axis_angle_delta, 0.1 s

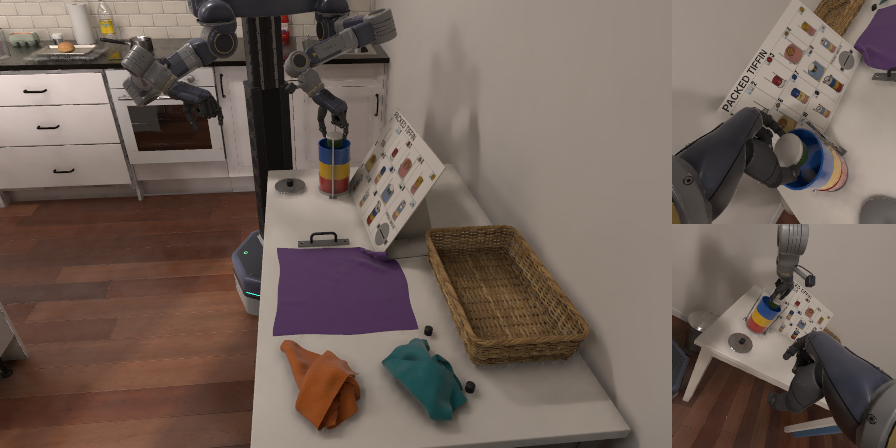R 399 -342 1100, 8 19 -98, 42 89 21, 38, tips 15 10 124, 15 84 126, 6 44 74, -10 40 66, -21 39 59. L 489 25 1037, 3 7 -100, -75 -65 -7, 32, tips 15 -15 124, 15 -79 125, 6 -45 63, -10 -43 56, -22 -42 51. Base. Camera 1719 -556 1604, -75 36 -55, 43 90 0

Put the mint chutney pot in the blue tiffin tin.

right position: 0.0 0.0 0.0; gripper: 3.8; thumb: 0.0 0.0 0.0; index: 0.0 0.0 0.0; middle: 0.0 0.0 0.0; ring: 0.0 0.0 -0.1; little: 0.0 0.0 0.0
left position: -0.1 0.0 -0.5; gripper: 1.7; thumb: 0.1 -1.0 -0.1; index: 0.1 0.9 -0.1; middle: 0.0 0.0 0.0; ring: 0.0 0.1 0.0; little: 0.0 0.0 0.0
base: 0.0 0.0 0.0
